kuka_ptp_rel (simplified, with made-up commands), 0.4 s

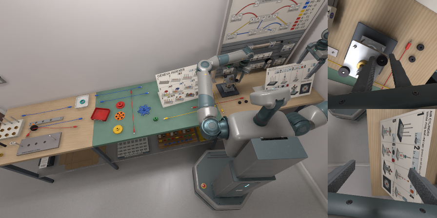R joints 153 63 -129 99 -62 105 -59, 484 -473 346, 0 0 -100, 100 0 0, 128. L joints 100 1 -90 78 -80 92 31, 603 -105 158, 0 0 -100, -72 -70 0, 34. Torso joints 608. Base. Camera -378 445 1192, 58 6 -82, -2 -100 -8

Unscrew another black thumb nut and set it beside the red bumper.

L: PTP_REL {A1 -1.41, A2 -0.07, A3 2.14, A4 0.04, A5 -1.93, A6 1.85, A7 -46.31}
